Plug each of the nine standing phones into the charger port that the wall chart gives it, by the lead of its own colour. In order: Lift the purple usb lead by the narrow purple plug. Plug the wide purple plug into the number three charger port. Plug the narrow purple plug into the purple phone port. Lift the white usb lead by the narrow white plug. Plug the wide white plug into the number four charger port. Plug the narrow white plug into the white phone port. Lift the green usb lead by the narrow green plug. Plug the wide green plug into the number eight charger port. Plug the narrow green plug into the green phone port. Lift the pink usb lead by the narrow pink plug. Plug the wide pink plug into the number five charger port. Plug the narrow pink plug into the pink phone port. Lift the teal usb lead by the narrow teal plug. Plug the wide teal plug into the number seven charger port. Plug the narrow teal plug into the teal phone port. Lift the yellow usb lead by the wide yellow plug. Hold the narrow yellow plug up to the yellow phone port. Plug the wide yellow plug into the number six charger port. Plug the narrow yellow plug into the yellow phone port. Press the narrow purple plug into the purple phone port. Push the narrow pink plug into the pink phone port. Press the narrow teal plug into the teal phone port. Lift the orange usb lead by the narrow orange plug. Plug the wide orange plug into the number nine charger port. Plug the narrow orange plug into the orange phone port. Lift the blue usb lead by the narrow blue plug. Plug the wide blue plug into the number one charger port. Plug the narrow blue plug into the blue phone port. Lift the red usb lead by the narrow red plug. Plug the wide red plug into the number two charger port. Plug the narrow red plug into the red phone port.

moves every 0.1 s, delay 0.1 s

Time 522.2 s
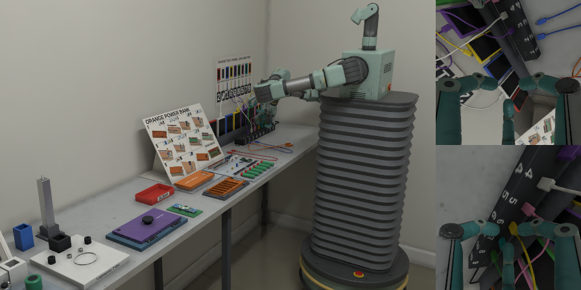C517 R564652857466591523424459550031t500477632i520512633m480512632e654606854 L547616808447577536564564458035t500526633i522487632m478487632e552580722

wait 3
R502499500
hold
hold
R501498499
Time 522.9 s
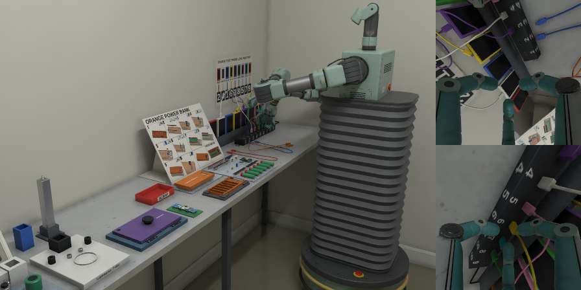C517 R564653857466591523424459550031t500477632i520512633m480512632e654606854 L547616808447577536564564458035t500526633i522487632m478487632e552580722

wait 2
R495503503
R489508507
R488512508
R491513506m500500501
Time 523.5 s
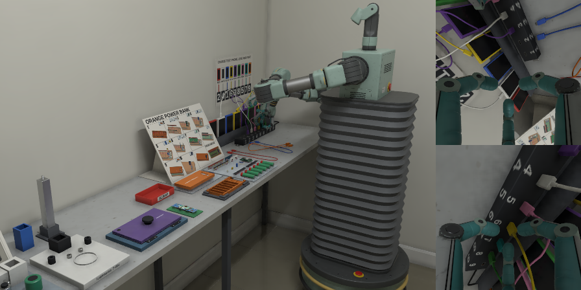C517 R561655859466591523424459550031t500477632i520512633m480512632e652606852 L547616808447577536564564458035t500526633i522487632m478487632e552580722

R496510503
hold
Rt500504500i496497500m503498500
Rt500505500m504497500
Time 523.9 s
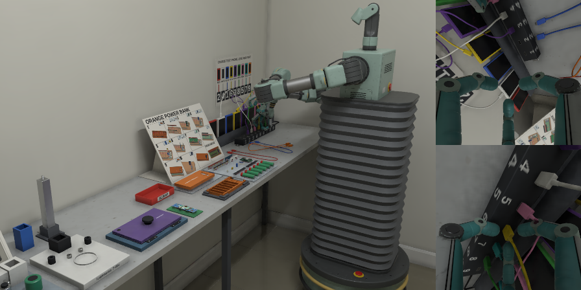C517 R560656859465591523425458550030t500477632i520512633m481512633e651606852 L547616808447576536564564458035t500526633i522487632m478487632e552580722

Rm504497500
Rt500504500i496497500m504497500
Rt500503500i496497500m504497500
Rt500503500i496497500m504497500
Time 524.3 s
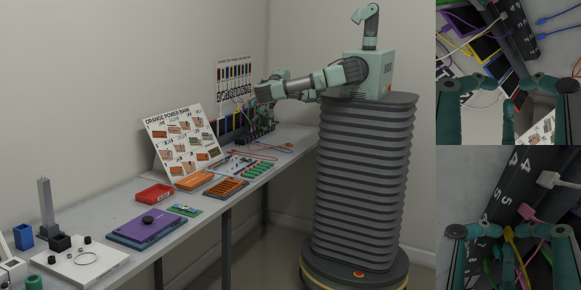C517 R560657860465591523424458550019t500483632i515509633m485509633e651606851 L547616808447577536564564458035t500526633i522487632m478487632e552580722

Rt500503500i500499500m500499500
Rt500504500
Rt500504500m499500499
Rt500504500
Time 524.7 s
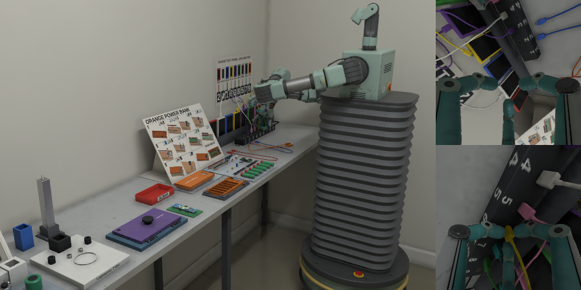C517 R560657860465591523424458550016t500487632i515509633m485509633e651606851 L547616808447577536564564458035t500526633i522487632m478487632e552580722

Rt500504500
Rt500504500
Rt500504500
Rt500504500
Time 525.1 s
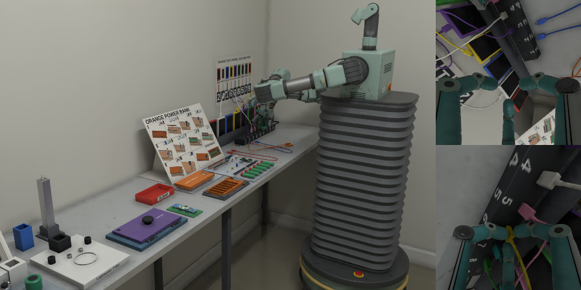C517 R560657859465591523424458550014t500491633i515509633m484510632e651606851 L547616808447577536564564458035t500526633i522487632m478487632e552580722

Rt500506496i491494494m508494495
Rt500512490i482489486m517489487
Rt500517485i476486478m523486479
Ri477486479m522487480
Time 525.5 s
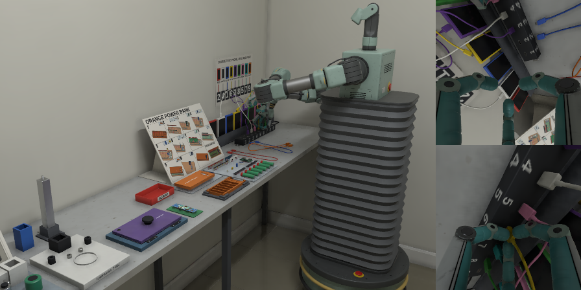C517 R560657859466591523424458550010t500493632i513508632m486509632e651606851 L547616808447577536564564458035t500526633i522487632m478487632e552580722

hold
hold
R501499500
R501497500
R501494500
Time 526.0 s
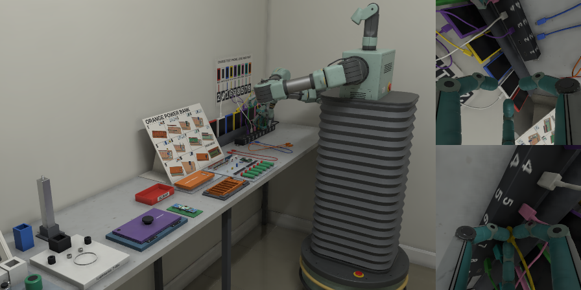C517 R560657859466591523424459550010t500493632i513508632m486508632e651606851 L547616808447577536564564458035t500526633i522487632m478487632e552580722

R501491500
R501488500
R501486500t500518484i476487478m523487480
R501484500
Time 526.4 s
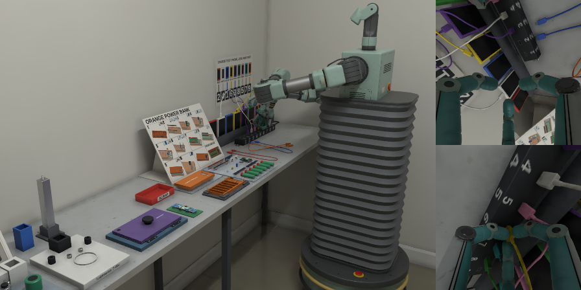C517 R560656859466591523424459550010t500492633i513507633m486507632e651606852 L546616808447577536564564458035t500526633i522487632m478487632e552580722

R501483500
R502490500
R501494499
hold
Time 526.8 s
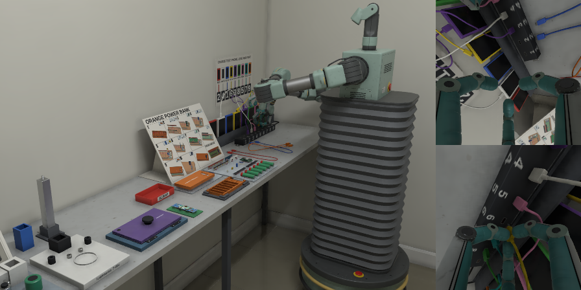C517 R560652860466591523424458550009t500493633i513507633m486508632e651604853 L547616808447577536564564458035t500526633i522487632m478487632e552580722

R501497499
R501498499
hold
hold
R503492498 L502492499
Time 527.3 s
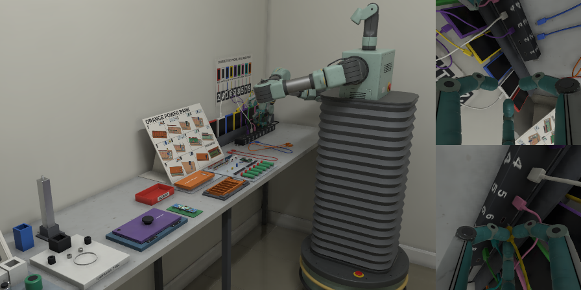C517 R560651860466591523424459550009t500493633i513507633m486508632e651604853 L547616808447577536564564458035t500526633i522487632m478487632e552580722

R507486495 L503486498
R516479490 L507479496
R525479484 L510477493
R535482478 L515481490
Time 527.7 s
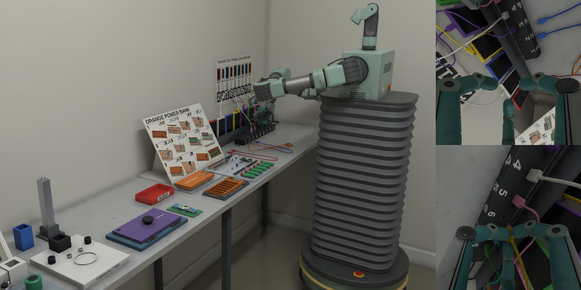C517 R563647858465591523424458550009t500493633i513507633m486508632e654604855 L548612807447577536564564458035t500526633i522487632m478487632e551576723

R541486474 L517486488
R542479473501500502500 L515494484
R539467474504500506500 L510498481
R531453479507500511500 L502504476
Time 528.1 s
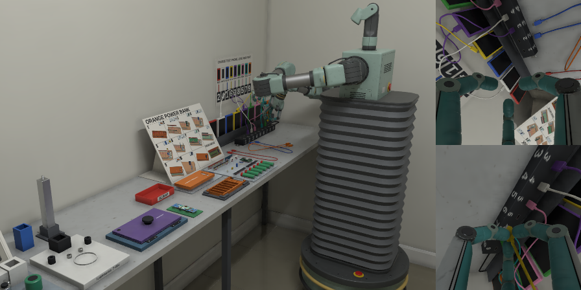C517 R576640849464590524425457550009t500493633i513507633m486508632e662605860 L553608803447576536564565458035t500526633i522487632m478487632e550572721

R522445485509500514500 L496507473
R513447491509500514500 L492508475
R507457495508500512500 L492506481
R503474497 L495503489
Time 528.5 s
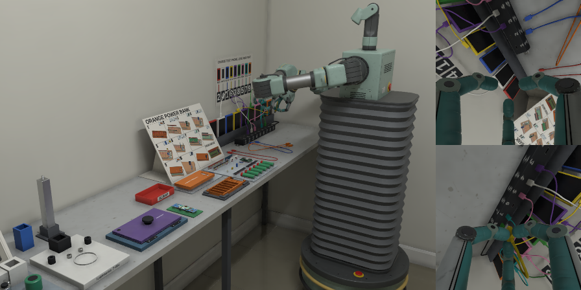C517 R583623844450580533433440544009t500493633i513507633m486508632e665600864 L551610794447576536564564458035t500526633i522487632m478487632e549574712

R502487499
R501495500
hold
hold
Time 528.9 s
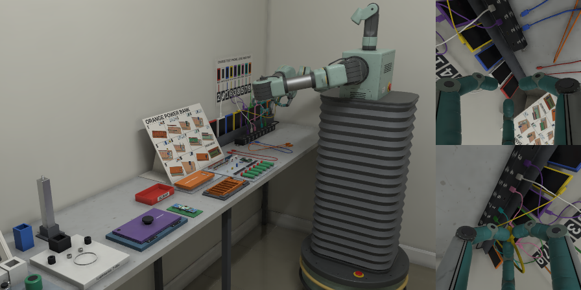C517 R584618844447577535436436543009t500493633i513507633m486508632e665599865 L550611793447577536564564458035t500526633i522487632m478487632e548575710

hold
hold
hold
hold
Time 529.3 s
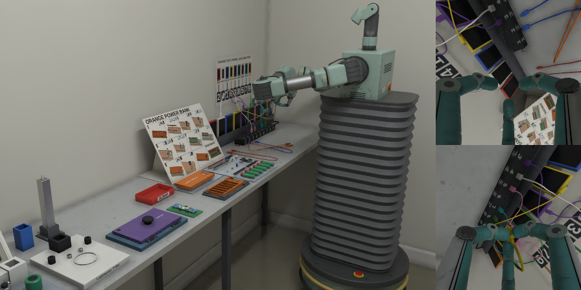C517 R584618844447577535436436543009t500493633i513507633m486508632e665599865 L550611793447577536564564458035t500526633i522487632m478487632e548575710

R501499499500500501500
hold
Re500505497
Re498517488
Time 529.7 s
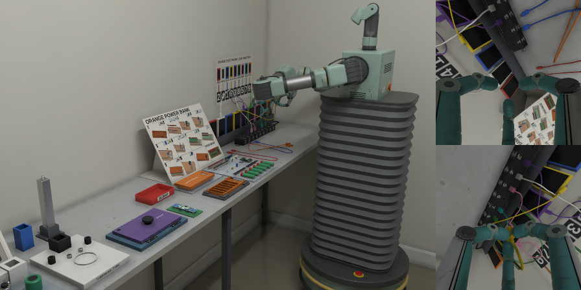C517 R584618844446577535436436543009t500493633i513507633m486508632e665600865 L550611793447577536564564458035t500526633i522487632m478487632e548575710

Re497529479
Re495536471 L501499499
R501498499e494537467
Re493536464
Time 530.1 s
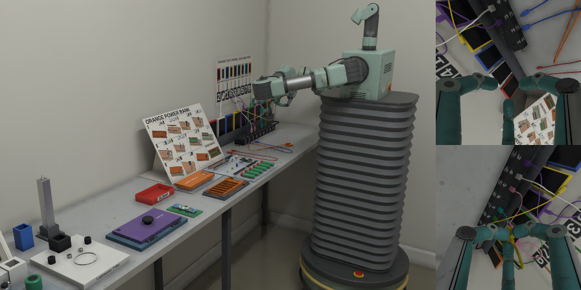C517 R583618844446577535436436543009t500493633i513507633m486508632e664610856 L550611793447577536564564458035t500526633i522487632m478487632e548575710

Re492535461
Re490532458
Re490527460
hold
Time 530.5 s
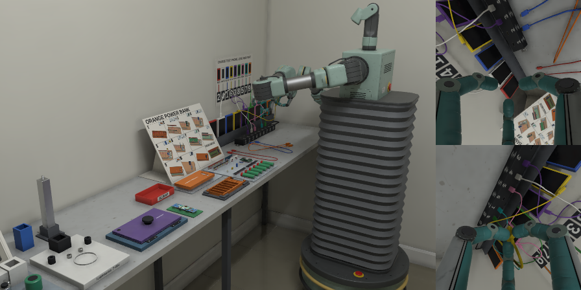C517 R583618844446577534436436543009t500493633i513507633m486508632e661622843 L550611793447577536564564458035t500526633i522487632m478487632e548575710

hold
hold
hold
R503494509503494497500 L502499501
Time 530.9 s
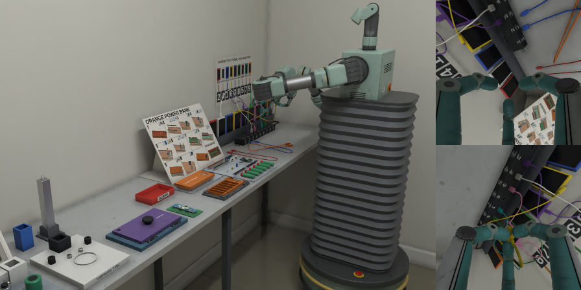C517 R583618844446577535436436543009t500493633i513507633m486508632e661624840 L550611792447577536564564458035t500526633i522487632m478487632e549575710

R505488520506486494500e508480531 L503499502
R508478535510476491500e516466550 L504500505
R509470544513469489500e518460552 L505500507
R509462546515464489500e514460545 L506501509500500501500
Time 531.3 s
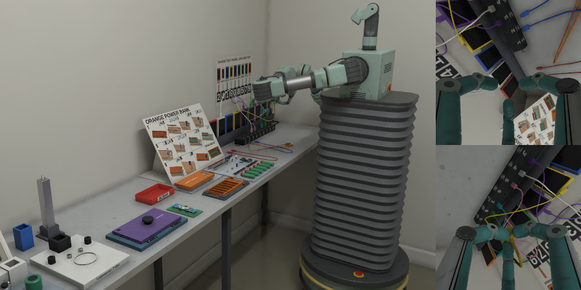C517 R585614852446578531425439524009t500493633i513507633m486508632e665614853 L550612793447577536564564458035t500526633i522487632m478487632e549575712

R506456541517463490500e506462534 L507501510
R502450530520462492500e497464525 L507502511501500501500
R497445521522463494500 L507502511501500501500
R494440514525465497500e491461519 L508503512501500501500
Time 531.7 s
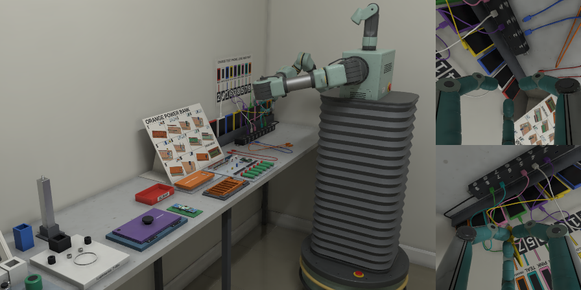C517 R586599866444579523418448476009t500493633i513507633m486508632e666601864 L552612798446576536563565458035t500526633i522487632m478487632e550576717

R493435510528468501500 L509504514
R494431508531471506500 L510504515501500501500
R495430505533473508500e481482499 L510504516501500502500
R497430503535476509500e479487495 L510503516
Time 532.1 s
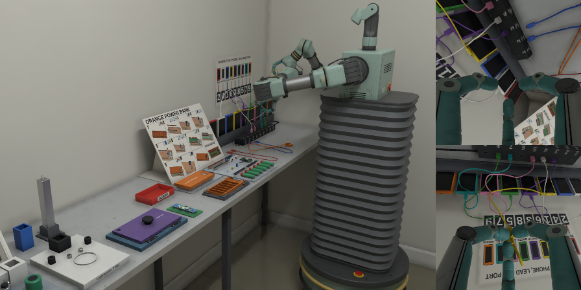C517 R583577870433570525436464432009t500493633i513507633m486508632e663589869 L555614803445575537562566459035t500526633i522487632m478487632e551578723

R497431501537479509500e477489493 L510503515501500501500
R497433496538482509500e477488492 L509504515501500501500
R496434490539484509500e475489490 L509504514501500501500
R493434483541488508500e470487487 L509503515501500502500
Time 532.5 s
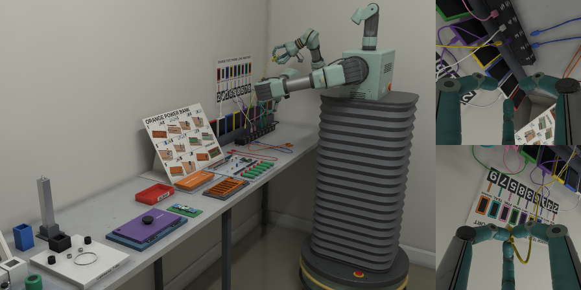C517 R582553871420550533459495409009t500493633i513507633m486508632e655584867 L558616809444574537561568459035t500526633i522487632m478487632e554580729

R490435476542490509500e468487484 L509503514
R487438470542493508500e468486483 L509503514501500501500
R485441467542496508500 L508503513501500501500
R485445465543499507500 L508502512
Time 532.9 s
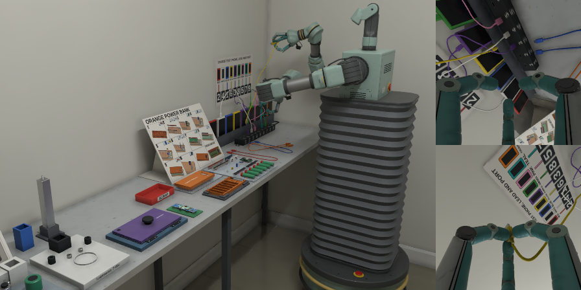C517 R577530863412523541469537413009t500493633i513507633m486508632e645578862 L561618814443573538560569460035t500526633i522487632m478487632e556581735

R485449464543501506500 L508502511501500501500
R485454463543503504500e485481492 L507502509501500501500
R486457462543505502500e487479494 L507502509
R486461459543508501500 L506502508
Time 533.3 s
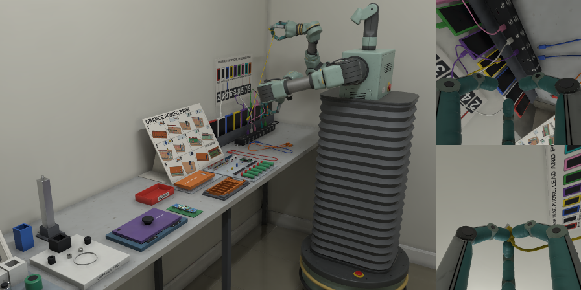C517 R571512852412495547465574443009t500494632i513508633m486509633e639571859 L563619818442572539560570460035t500526633i522487632m478487632e558583739

R487463456542511500500t500517486i476485476m523486478 L505501507501500501500
R486467452541514499500 L505501507
R487471451539515498500 L505500506
R489478457533514498500 L504500504
